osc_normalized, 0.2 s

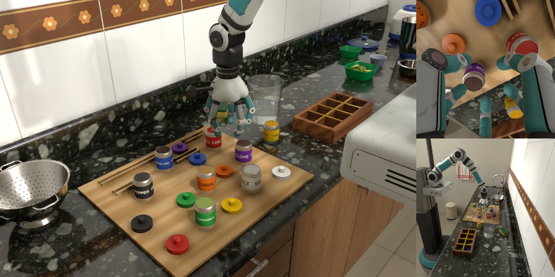R 592 -13 969, 0 -2 -100, 2 -100 2, 65, tips 0 -45 147, 37 -12 147, 22 30 147, -23 31 147, -38 -12 147. Base. Camera -30 664 1463, 63 -60 -50, -70 -71 -3

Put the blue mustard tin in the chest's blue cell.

[0.161, 0.313, 0.017, 0.006, -0.005, -0.001, 0.30, 0.000, -0.009, -0.006, -0.022, 0.009, -0.013, -0.026, -0.031, -0.013, 0.016, -0.027, -0.013, 0.026, 0.007, -0.013, 0.000, 0.000, 0.000]
